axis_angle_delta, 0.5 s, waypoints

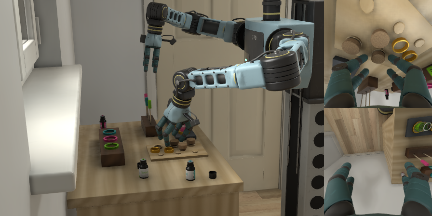R 468 -232 202, 17 -1 -99, 9 100 0, 112, tips 19 -66 131, 19 66 131, -19 66 131, -19 -66 131. L 456 179 35, 19 -32 -93, 87 50 0, 42, tips 18 29 131, 19 -29 131, -19 -29 131, -19 29 131. Base. Camera 684 1572 522, -14 -95 -26, -99 15 -3

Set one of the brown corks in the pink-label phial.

right position: 0.0 -0.1 -0.1
left position: 0.0 0.0 0.0; gripper: 1.0; thumb: 0.0 -1.5 -0.2; index: 0.0 1.7 -0.2; middle: 0.0 1.8 -0.3; ring: 0.0 -1.8 -0.3
base: 0.1 0.1 0.0
